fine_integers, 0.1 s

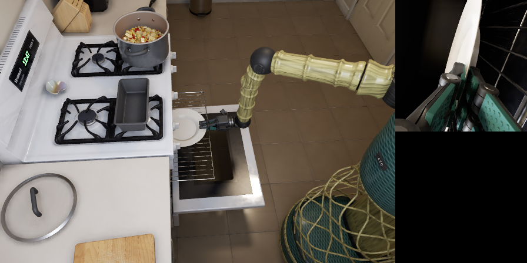R 737 -557 277, 99 -1 -14, -14 0 -99, 4. Camera 866 452 1628, -6 -58 -81, -100 7 2
73748,-55708,27678,-13053,13181,-11464,394

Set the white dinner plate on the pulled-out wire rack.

74594,-55783,26104,-13206,13321,-11384,0
